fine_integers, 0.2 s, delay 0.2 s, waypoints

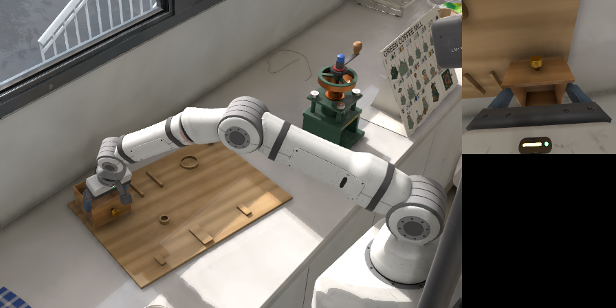R 790 283 65, 37 -5 -93, 12 99 0, 101. Base. Camera -281 953 1233, 52 -57 -64, -73 -69 2
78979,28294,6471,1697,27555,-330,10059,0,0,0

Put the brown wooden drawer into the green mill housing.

78940,28268,7430,1820,27540,-343,9062,43,-2,0
